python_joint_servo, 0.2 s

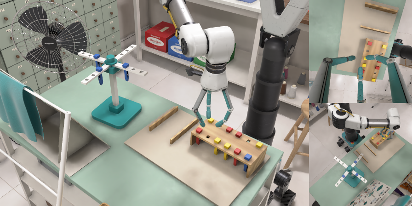R joints 96 8 -107 71 -80 77 73, 548 92 185, 0 -1 -100, -98 21 0, 39, tips 0 -26 199, 23 13 200, -23 13 200. Torso joints 516. Base. Camera 1234 598 907, -52 -60 -61, -74 67 -2
arm.servo_j([1.667, 0.135, -1.865, 1.231, -1.390, 1.348, 1.279])
arm.gripper.move(0.039)
arm.move_thumb(0.000, -0.026, 0.199)
arm.move_index(0.023, 0.013, 0.200)
arm.move_middle(-0.023, 0.013, 0.200)
torso.move(0.516)
base.move(0.000, 0.000, 0.000)

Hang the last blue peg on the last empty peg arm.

arm.servo_j([1.611, -0.050, -1.858, 1.122, -1.412, 1.328, 1.168])
